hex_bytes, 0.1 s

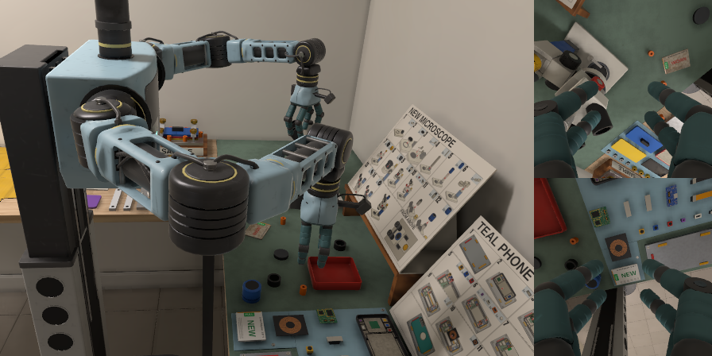R 124 508 695, -1 100 0, -13 0 -99, 38, tips 19 -27 131, 19 27 131, -19 27 131, -19 -27 131. L 137 452 1199, 3 100 1, -67 3 -75, 49, tips 19 33 131, 19 -33 131, -19 -33 132, -19 33 131. Base. Camera 1530, 3 46 89, 100 -7 0

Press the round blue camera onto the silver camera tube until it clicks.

802803802800800800A9C8008008008008008008008008008008008008A792B8677FF8048938E0800800800800800800800800800800800800800800800
